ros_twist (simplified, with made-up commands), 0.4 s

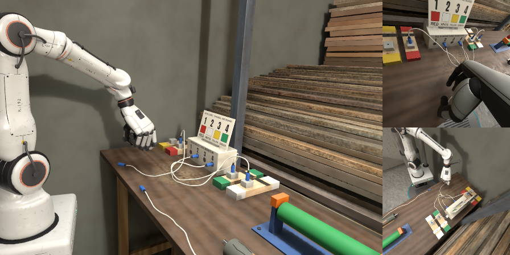R 424 293 77, -16 29 -94, 78 -55 -30, 20, tips 24 38 155, 24 96 157, 9 62 105, -14 57 94, -31 55 84. Base. Camera 266 -809 443, 33 91 -24, 94 -33 5

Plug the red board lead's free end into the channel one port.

twist: {linear: {x: -0.049, y: -0.009, z: -0.006}, angular: {x: 0.37, y: 0.10, z: 0.90}}
gripper: {position: 0.020}
thumb: {thumb_x: 0.000, thumb_y: 0.000, thumb_z: 0.000}
index: {index_x: 0.000, index_y: 0.000, index_z: 0.000}
middle: {middle_x: 0.000, middle_y: 0.000, middle_z: 0.000}
ring: {ring_x: 0.000, ring_y: 0.000, ring_z: 0.000}
little: {little_x: 0.000, little_y: 0.000, little_z: 0.000}
cmd_vel: {linear: {x: 0.000, y: 0.000}, angular: {z: 0.000}}
